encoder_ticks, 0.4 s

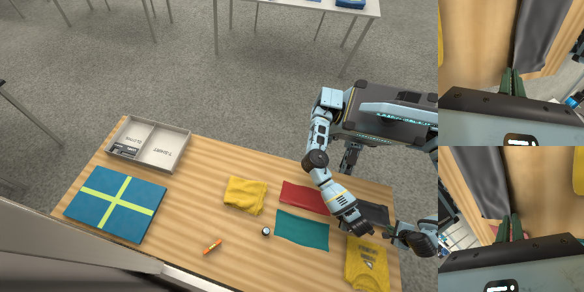R joints 123 8 -97 56 116 -103 -40, 536 -57 26, -49 1 -87, 87 0 -49, 6. L joints 120 24 -92 68 110 -108 -44, 532 169 23, -50 0 -86, -86 0 50, 4. Torso joints 312. Base. Camera 1008 -519 1136, -51 -19 -84, -32 95 -2
3443,2138,946,2690,3371,878,1594,6,3412,2320,1003,2820,3296,824,1552,4,312,0,0,2048

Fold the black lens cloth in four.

3476,2166,922,2765,3339,954,1620,29,3427,2348,1008,2887,3243,884,1576,29,311,0,0,2048
